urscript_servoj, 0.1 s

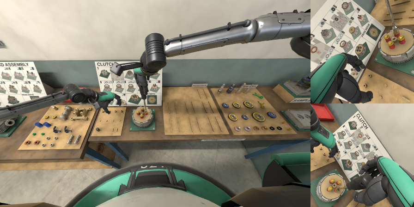R joints 110 28 -107 115 67 -61 72, 426 33 276, -1 -3 -100, 91 41 -2, 46, tips 15 16 125, 21 77 126, 4 77 126, -13 78 121, -28 80 109. L joints 62 70 -84 111 68 -38 10, 446 216 113, -2 0 -100, -80 60 1, 60, tips 15 -9 124, 23 -84 126, 6 -84 125, -10 -41 66, -21 -39 59. Torso joints 411. Base. Head -3 51. Camera 80 -4 595, 62 -3 -78, -5 -100 0
servoj([1.9113, 0.4845, -1.8712, 2.0065, 1.1628, -1.0701, 1.2523]) # right
rq_move(133) # right
set_thumb([0.015, 0.016, 0.125]) # right
set_index([0.021, 0.077, 0.126]) # right
set_middle([0.004, 0.077, 0.126]) # right
set_ring([-0.013, 0.078, 0.121]) # right
set_little([-0.028, 0.080, 0.109]) # right
servoj([1.0766, 1.2172, -1.4678, 1.9372, 1.1806, -0.6595, 0.1676]) # left
rq_move(96) # left
set_thumb([0.015, -0.009, 0.124]) # left
set_index([0.023, -0.084, 0.126]) # left
set_middle([0.006, -0.084, 0.125]) # left
set_ring([-0.010, -0.041, 0.066]) # left
set_little([-0.021, -0.039, 0.059]) # left
set_torso([0.411])
set_base([0.000, 0.000, 0.0000])
set_head([-0.0514, 0.8885])

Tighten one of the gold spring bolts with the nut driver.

servoj([1.8630, 0.5808, -1.8488, 1.9594, 1.3698, -0.8354, 0.6603]) # right
rq_move(132) # right
set_ring([-0.013, 0.077, 0.121]) # right
servoj([1.0770, 1.2175, -1.4675, 1.9360, 1.1829, -0.6595, 0.1653]) # left
rq_move(95) # left
set_ring([-0.010, -0.040, 0.066]) # left
set_base([0.000, 0.000, 0.0001])
set_head([-0.0526, 0.8859])
